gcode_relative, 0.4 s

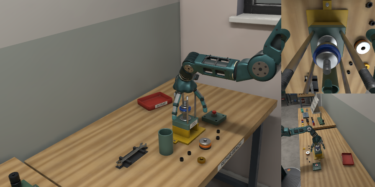R 483 219 125, -1 0 -100, -100 0 1, 148, tips 0 -83 152, 72 41 153, -72 41 153. Base. Camera -562 748 729, 87 -28 -41, -33 -94 -7

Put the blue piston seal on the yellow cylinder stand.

G91 G1 X0.0 Y0.3 Z8.0 A0.0 B0.0 C0.0 S138.8
M100 (thumb) 0.0 11.0 0.1
M100 (index) -7.2 -4.5 0.2
M100 (middle) 7.2 -4.5 0.2
